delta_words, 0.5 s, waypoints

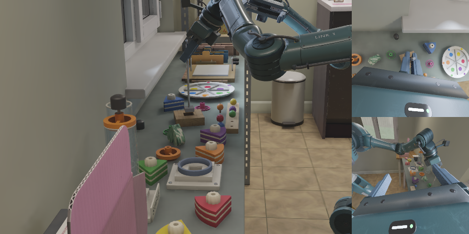R 248 179 1490, -32 7 -94, -91 -30 29, 110. L 17 280 1370, -55 80 23, 38 -1 92, 6. Camera 483, -1 32 95, 100 4 0

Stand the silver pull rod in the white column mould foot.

R near 1 tipaway 0 L left 3 up 26 near 204 cw 6 close 6
